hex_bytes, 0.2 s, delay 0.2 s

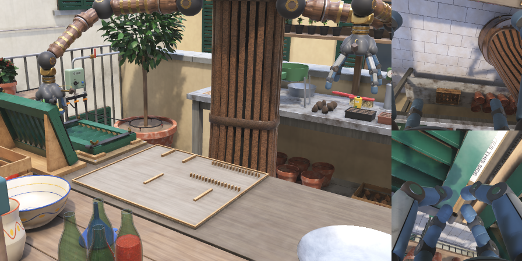R -679 594 1986, 0 100 0, -81 0 -58, 26, tips 0 -23 179, 22 0 178, 0 23 179, -23 0 178. L 591 324 1584, 0 100 0, -95 0 -31, 195, tips 0 110 179, 110 0 179, 0 -110 179, -110 0 179. Base. Camera 728, 0 31 95, 100 -1 0

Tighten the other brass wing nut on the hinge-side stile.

9CF7F57E380880D4DDDDC800800800800800800800800800800800800800800800800800800000800800800800800800800800800800800800800800800
